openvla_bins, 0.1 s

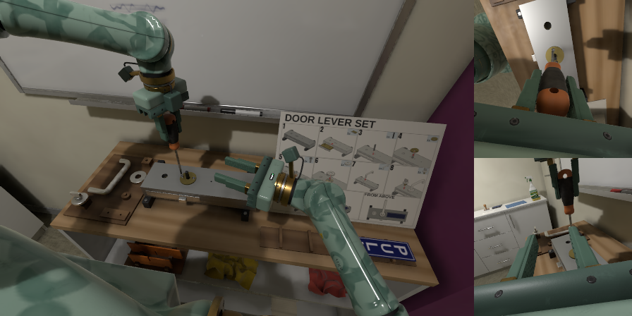R -26 26 494, -92 -27 28, 39 -66 65, 44. L -165 -66 547, -2 73 69, 58 -56 60, 32. Base. Camera 584, 1 -72 -69

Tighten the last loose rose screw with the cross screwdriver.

128 128 128 128 128 128 101 128 128 128 128 128 128 0 128 128 128
